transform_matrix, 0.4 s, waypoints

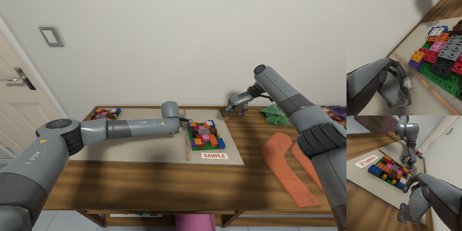R 679 -297 101, 0 1 -100, 4 100 1, 16, tips 17 23 108, 26 69 109, 6 44 75, -13 40 66. L 651 -1 15, 0 0 -100, -98 22 0, 14, tips 17 -24 108, 26 -66 109, 6 -44 68, -13 -40 60. Base. Head 3 38. Camera 137 4 506, 79 4 -61, 5 -100 0
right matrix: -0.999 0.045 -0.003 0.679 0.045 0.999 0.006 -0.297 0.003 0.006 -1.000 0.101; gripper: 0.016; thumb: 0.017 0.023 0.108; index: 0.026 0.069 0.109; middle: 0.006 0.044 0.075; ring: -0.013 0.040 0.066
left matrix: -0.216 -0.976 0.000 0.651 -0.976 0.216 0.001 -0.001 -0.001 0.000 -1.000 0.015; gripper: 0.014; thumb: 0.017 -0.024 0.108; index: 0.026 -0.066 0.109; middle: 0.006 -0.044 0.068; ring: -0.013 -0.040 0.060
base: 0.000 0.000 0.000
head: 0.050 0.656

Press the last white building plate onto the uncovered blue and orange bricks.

right matrix: -0.999 0.044 -0.004 0.679 0.044 0.999 0.008 -0.296 0.004 0.008 -1.000 0.100; ring: -0.013 0.040 0.067
left matrix: -0.214 -0.977 0.003 0.651 -0.977 0.214 0.001 -0.001 -0.001 -0.002 -1.000 0.035; gripper: 0.000; thumb: 0.017 -0.028 0.107; index: 0.025 -0.061 0.107; middle: 0.006 -0.045 0.065; ring: -0.013 -0.041 0.059
